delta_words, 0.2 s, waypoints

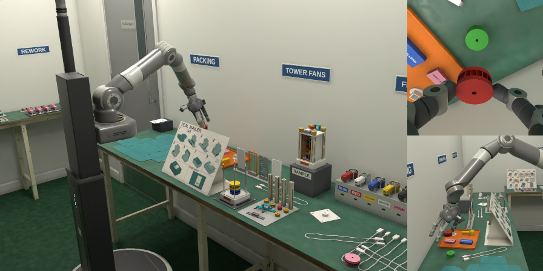R -33 716 2446, 31 95 0, 2 -1 100, 43, tips 0 -36 176, 30 95 176, 0 31 178, -30 95 176. Base. Camera 881, -1 31 95, 100 4 0

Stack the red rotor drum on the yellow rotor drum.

R right 10 up 19 near 49 cw 8 close 15t500510498i500500500m500484496r500500500 B500500500
